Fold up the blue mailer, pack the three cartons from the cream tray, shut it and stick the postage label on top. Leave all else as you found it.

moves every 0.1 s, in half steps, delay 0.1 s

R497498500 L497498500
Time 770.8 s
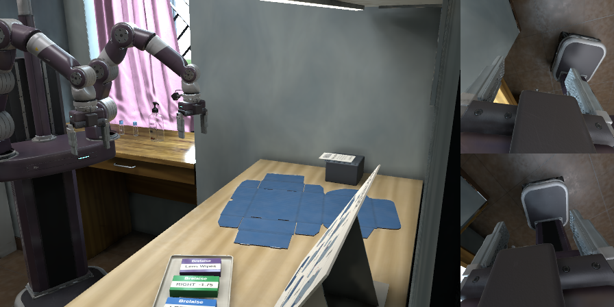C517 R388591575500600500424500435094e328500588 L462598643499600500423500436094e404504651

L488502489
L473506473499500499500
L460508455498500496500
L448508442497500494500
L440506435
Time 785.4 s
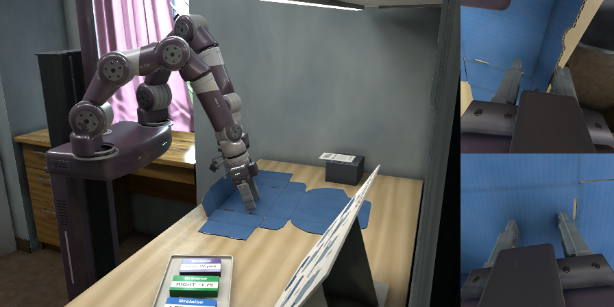C517 R517627550532595493477500403060e461514551 L506615583508599494405510529046e470500608

L545510489492500503500
L538516491493500502500
L528522493
L514520497499500499504
L482498505503502497500
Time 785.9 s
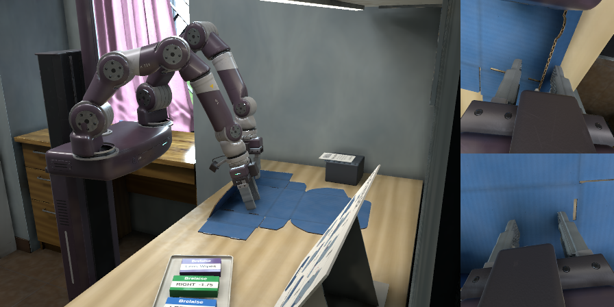C517 R517627550532595493477500403060e461514551 L514619581505599489405508529049e477505608

R490514499 L453470516507502495500
R490512499 L435450524510502495500
R490508499 L425444535508496497500
L435458554504472501500
L450474573499448504500
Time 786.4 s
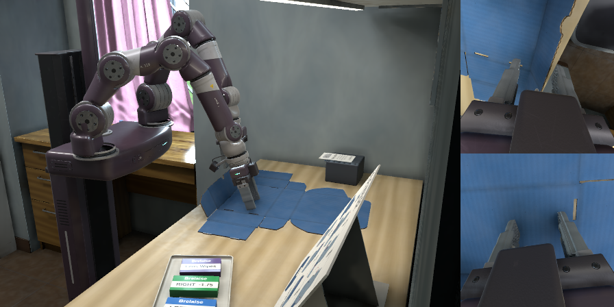C517 R516627550531595493477501403060e461514551 L498609590508600496403509522050e462493614

L469488585493430507500
L482498591489420509460
L489512590489418509460
L490526580492426509460
L498556547497454506500
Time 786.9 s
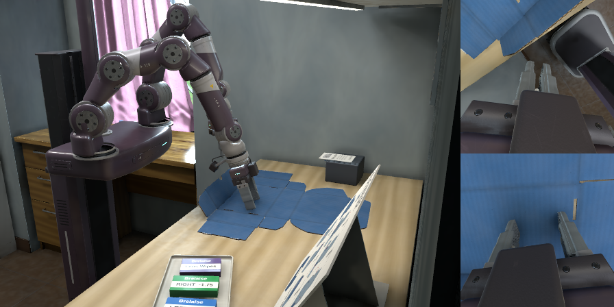C517 R516627550531595493477500403060e461514551 L493610613506599491411501454000e461490627

L505580515
L504556501
L499520501
hold
hold
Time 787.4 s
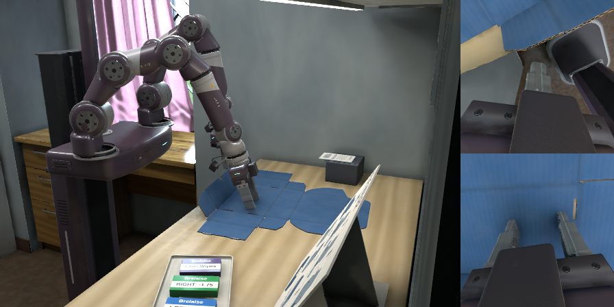C517 R516627550531595493477500403060e461514551 L494621615505599491415500448000e469498626

hold
hold
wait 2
L497498497
hold
hold
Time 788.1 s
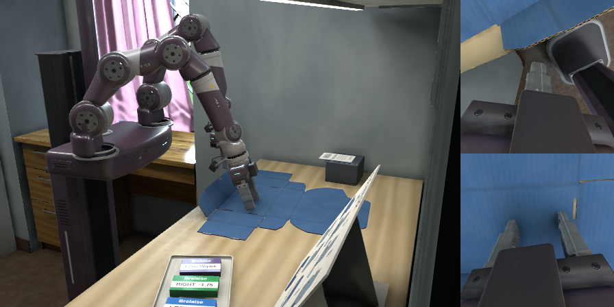C517 R516627550531595493477500403060e461514551 L494621615505599491415500447000e469498626

L499500501
L510504498500502500500
L528510493500506500500
L543506488500506500500
L550494486499500499500
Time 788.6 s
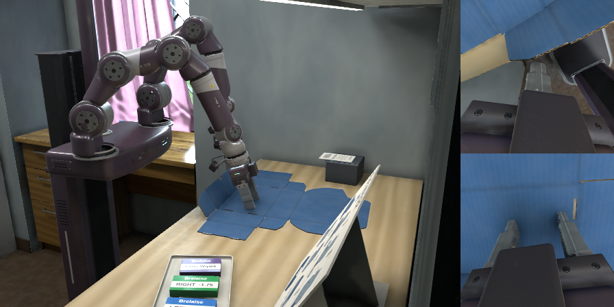C517 R516627550531595493477500403060e461514551 L500623613505600491413500450000e473501625

L555488485499492499500
L560488479500484497500
L553488475501480499500
L540484474500476500500
L524478465499474499500
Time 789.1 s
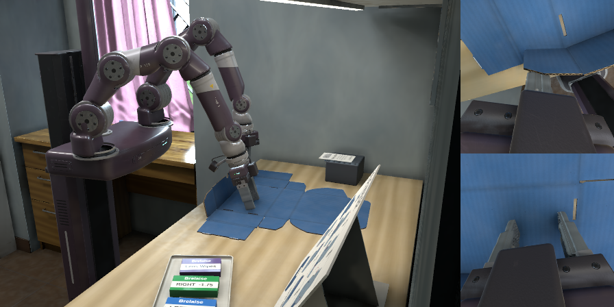C517 R516627550531595493477500403060e461514551 L514620608506600492422500437000e478501622

L507476447499474499500
R496506499 L489480435500474500500
L470488429500474500500
L457496434499472499500
L451506450497472500500
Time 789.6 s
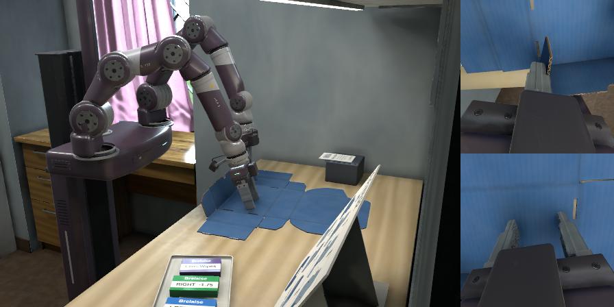C517 R516627550531595493477500403060e461514551 L510616591509599495440501420000e473500613

L452516467499474501500
L455524478499478501500
L463526488497484500500
L474520496497490500500
L501500493499494501500
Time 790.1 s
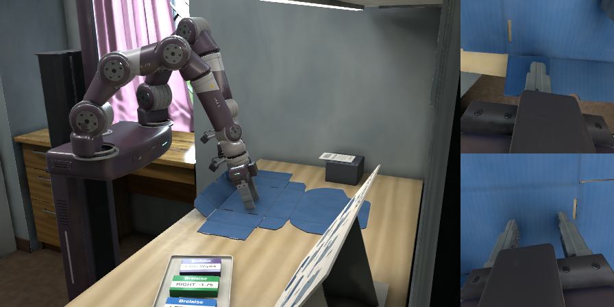C517 R516627550531595493477500403060e461514551 L500622586510599495456500410000e470502607

L543470482500496500500
L578462479500496497500
L594478486497494494500
L600496497495492493500
L601506511497490492500
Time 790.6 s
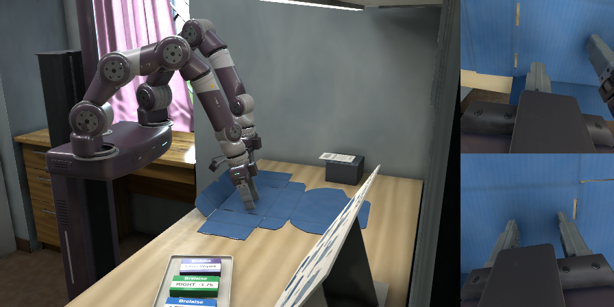C517 R516627550531595493477500403060e461514551 L521616582513599494461500408000e477504608

L596508528498492493500
L591510543
L586512554
L583512560
L579518559
